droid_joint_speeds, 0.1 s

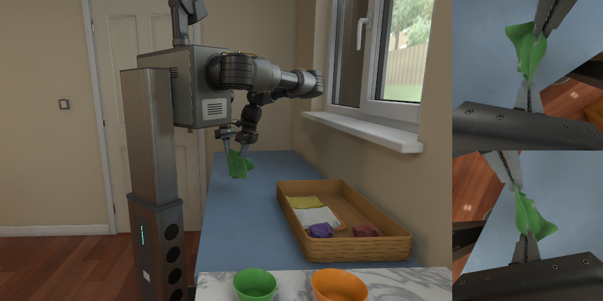R joints 85 14 -105 124 -64 -19 109, 362 -31 980, 1 26 -96, 100 -5 0, 3. L joints 87 17 -107 125 -66 -15 102, 367 75 979, -2 -18 -98, -100 5 1, 4. Torso joints 862. Base. Camera -618 -882 1299, 69 68 -22, 70 -71 -2

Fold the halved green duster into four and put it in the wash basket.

[0.00, 0.00, 0.00, 0.00, 0.00, 0.00, 0.00, 1.00, 0.00, 0.00, 0.00, 0.00, 0.00, 0.00, 0.00, 1.00, 0.000, 0.000, 0.000, -0.24]
